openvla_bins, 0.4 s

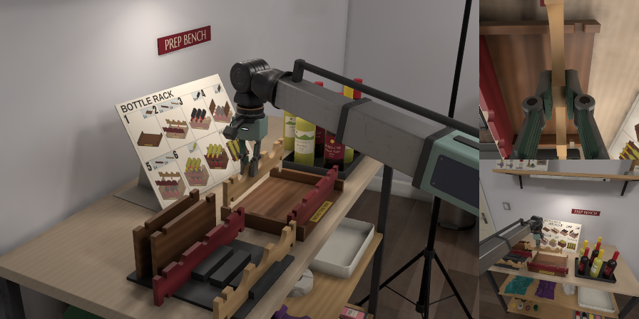R 23 23 1272, -1 93 37, -89 -17 41, 12. Camera 642, 0 -93 -38

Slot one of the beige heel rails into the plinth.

130 129 176 129 131 129 1
